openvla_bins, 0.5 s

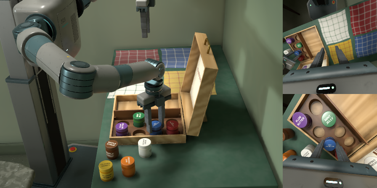R 56 130 1492, 5 85 53, 82 -34 46, 48. L 20 -273 1665, 5 85 52, 19 -52 83, 47. Base. Camera 1751, -5 -85 -52

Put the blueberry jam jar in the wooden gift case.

128 129 128 128 128 128 125 128 128 128 128 128 128 93 128 128 128
